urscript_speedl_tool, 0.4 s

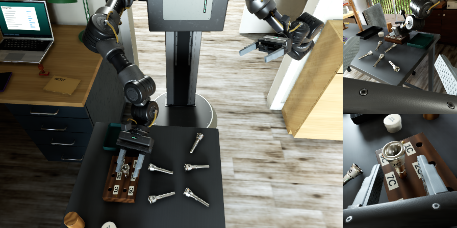R -143 729 375, -25 45 -86, -96 0 28, 50. L 294 532 722, -84 7 -54, -48 37 80, 110. Camera 789, 0 76 65, 100 0 0

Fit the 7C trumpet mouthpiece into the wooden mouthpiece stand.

speedl(in_tool([0.019, 0.001, -0.060, 0.00, -0.01, 0.00]), a=5) # right
rq_move(139) # right
speedl(in_tool([0.000, 0.000, 0.000, 0.00, 0.00, 0.00]), a=5) # left
rq_move(0) # left
